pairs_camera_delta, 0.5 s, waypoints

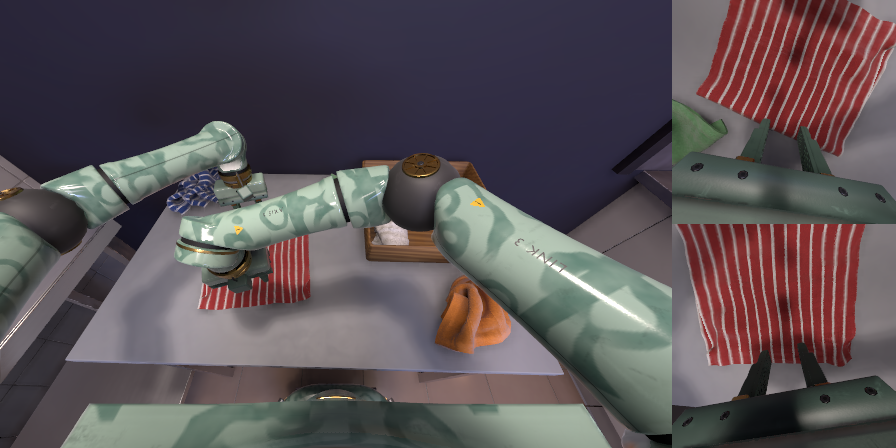R -184 124 500, -3 48 88, 96 -24 16, 38. L -223 -13 606, 4 73 68, -96 22 -18, 39. Base. Head 0 52. Camera 1337, 0 -62 -79

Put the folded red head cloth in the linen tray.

R: position x=-10 y=+17 z=+31 rotation rx=-0.2 ry=+5.8 rz=+8.8 grip=+3 | L: position x=+7 y=+18 z=+30 rotation rx=+0.6 ry=+6.8 rz=+8.7 grip=+2 | head pan=+0.1 tilt=+0.0
